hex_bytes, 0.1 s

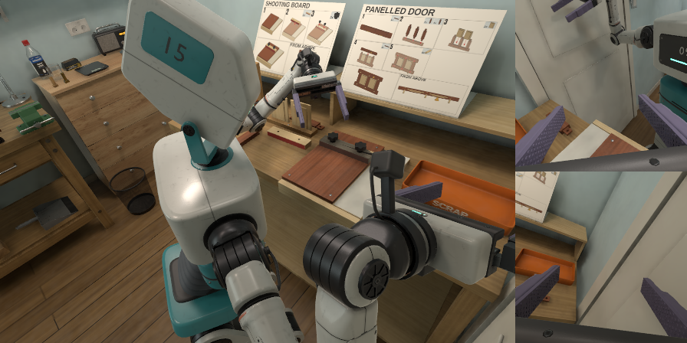R 267 324 265, 84 29 45, 53 -33 -78, 128. L 136 455 742, 5 33 -94, -100 6 -3, 115. Base. Camera 1562, -9 65 76, 99 13 0

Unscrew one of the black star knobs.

80080080080080080000074A7E17B97B56D692052E800800800
